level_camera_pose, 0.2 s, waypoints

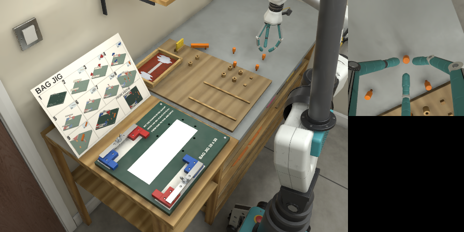R 427 934 1301, -1 100 0, -13 0 -99, 29, tips 0 -21 200, 18 10 200, -18 10 199. Base. Camera 1004, -1 73 68, 100 1 0
R607734575499600500487500401029t500500500i500500500m500500500 B500500500

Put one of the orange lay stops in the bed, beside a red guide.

R607736575499600500488500401021t500505499i493497498m506497499
